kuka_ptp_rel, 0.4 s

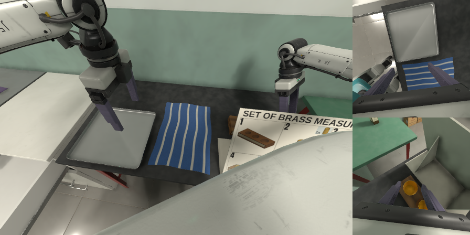R joints 82 81 -93 80 -98 110 -17, 279 -606 133, -51 -13 -85, -26 97 0, 71. L joints 102 14 -89 88 -79 95 -48, 446 15 249, 0 2 -100, 84 -54 -1, 116. Torso joints 393. Base. Camera 139 -28 556, 57 -23 -79, -38 -93 0

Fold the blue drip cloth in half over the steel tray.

R: PTP_REL {A1 17.91, A2 -9.52, A3 -19.66, A4 -9.84, A5 7.36, A6 4.42, A7 1.48}
R: GRIP(76.3)
L: PTP_REL {A1 1.12, A2 -1.51, A3 -2.55, A4 -2.13, A5 1.47, A6 -1.58, A7 20.00}
L: GRIP(111.0)
SET_torso({t1 -1.1})
